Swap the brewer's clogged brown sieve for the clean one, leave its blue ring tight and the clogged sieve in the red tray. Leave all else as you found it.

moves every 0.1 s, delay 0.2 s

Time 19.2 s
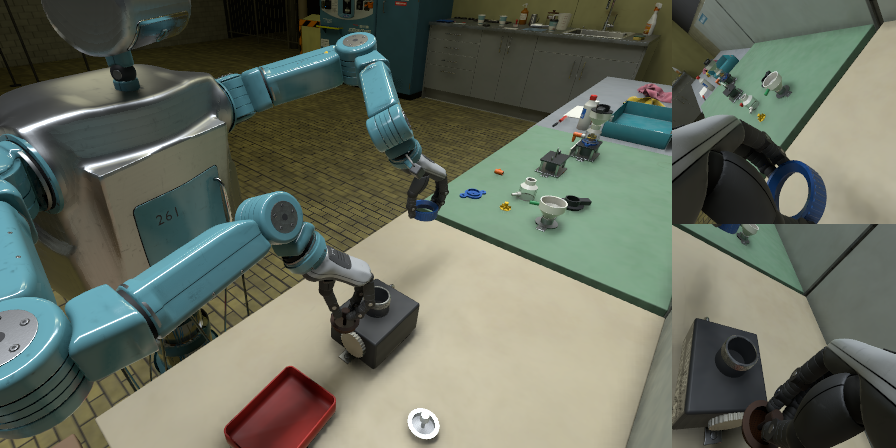C534 R504617359500600500599500513006t514535625i521557627m504554624e432573300 L550610430500600500416500446050t515486625i521421625m504422625e514544486

R467521462
R470520465
R475516470t503509498i500491497
R483511479
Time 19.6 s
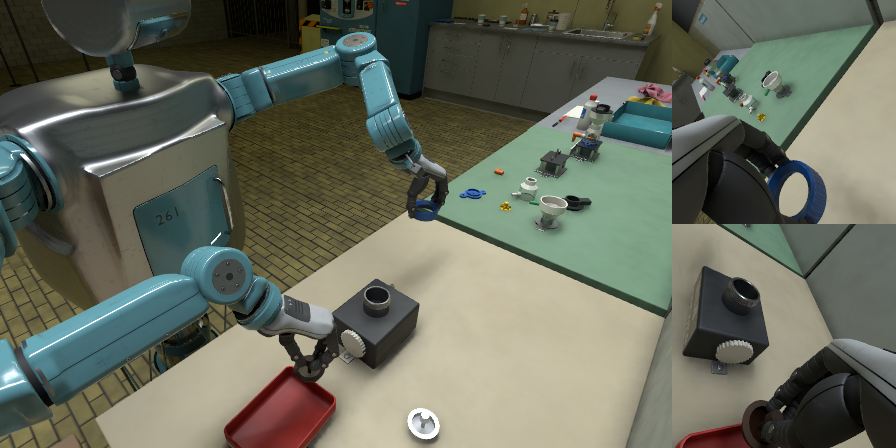C534 R492625344500600500599500513006t514535625i521557627m504554624e412576289 L550610430500600500416500446050t515486625i521421625m504422625e514544486

R492506490
hold
R500500500
hold
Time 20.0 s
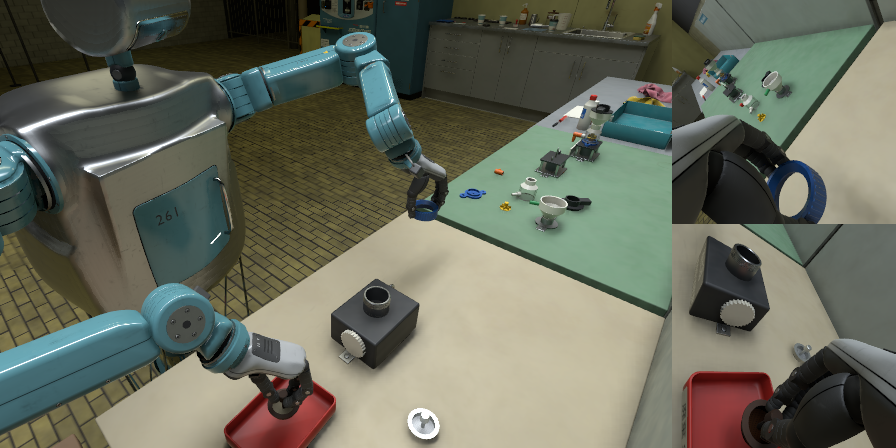C534 R483631333500600500599500513005t515535625i522557627m504553624e400576286 L550610430500600500416500446050t515486625i521421625m504422625e514544486

R500502500
R500510500
R500517500
R500521500
